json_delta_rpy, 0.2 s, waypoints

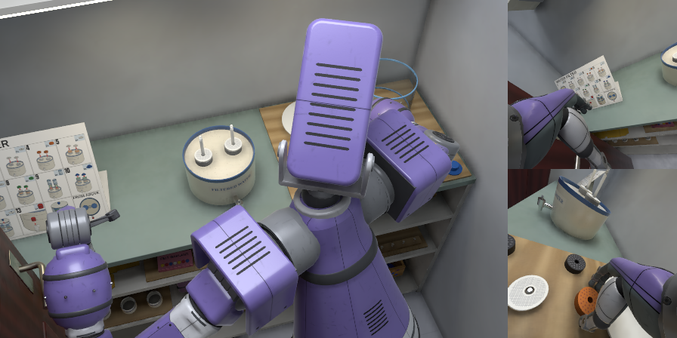R 445 -390 32, 0 0 -100, 78 63 0, 56, tips 14 11 124, 24 82 126, 7 82 125, -10 40 66. L 392 376 312, 0 0 -100, -100 0 0, 96, tips 15 12 123, 21 -106 124, 4 -106 125, -13 -107 122. Base. Camera -337 417 1307, 51 -36 -78, -61 -80 -3

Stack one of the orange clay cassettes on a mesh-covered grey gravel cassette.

{"right": {"position": {"x": 0.0, "y": -0.1, "z": -4.7}, "rotation": {"roll": -0.1, "pitch": -0.1, "yaw": 0.0}, "grip": 0.41, "thumb": {"thumb_x": 0.5, "thumb_y": 10.2, "thumb_z": 0.0}, "index": {"index_x": 0.0, "index_y": -10.2, "index_z": 0.0}, "middle": {"middle_x": 0.0, "middle_y": -10.2, "middle_z": 0.0}, "ring": {"ring_x": 0.0, "ring_y": 0.0, "ring_z": -0.1}}, "left": {"position": {"x": -0.1, "y": 0.1, "z": -0.1}}}
